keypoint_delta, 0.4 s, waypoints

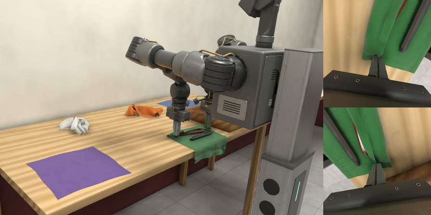R 281 514 1482, 0 100 0, -51 0 86, 2. L 106 513 1336, 0 100 0, 71 0 -70, 1. Base. Camera 1346, 2 28 96, 100 -7 0

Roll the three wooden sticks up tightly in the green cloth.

R485480515502500496498500504 L480480516497500501503500495 B500500501
